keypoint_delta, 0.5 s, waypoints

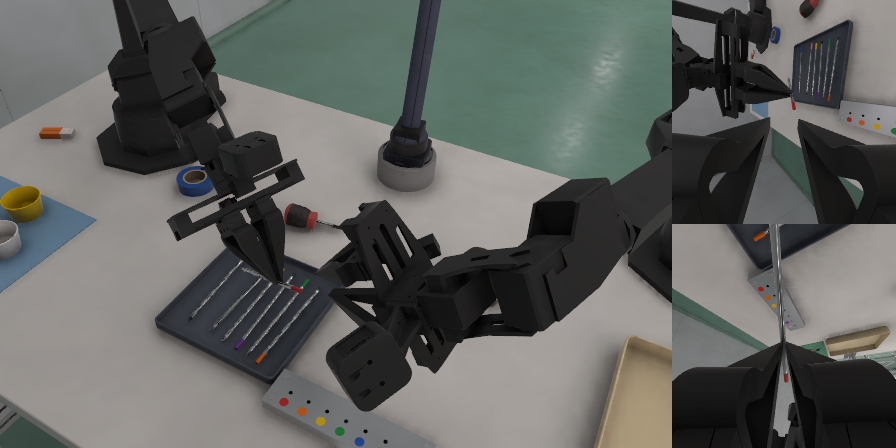R -67 474 456, 44 72 -53, 78 -2 62, 4. L -5 418 389, -67 53 52, 45 85 -28, 25. Camera 637, 0 66 75, 100 0 0

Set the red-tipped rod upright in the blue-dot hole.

R501497499505498501498498495 L494500508502504499498496501
